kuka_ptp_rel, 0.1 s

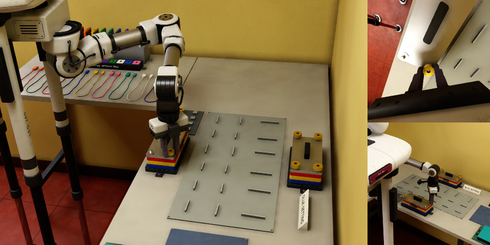R joints -38 96 95 126 88 82 148, 594 -163 72, 0 -1 -100, 83 56 -1, 26. Torso joints 632. Base. Camera 827 -1415 929, -13 85 -51, 99 12 -4

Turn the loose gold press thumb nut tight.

PTP_REL {A1 0.01, A2 0.01, A3 0.01, A4 0.00, A5 0.01, A6 0.00, A7 -0.23}
GRIP(36.0)
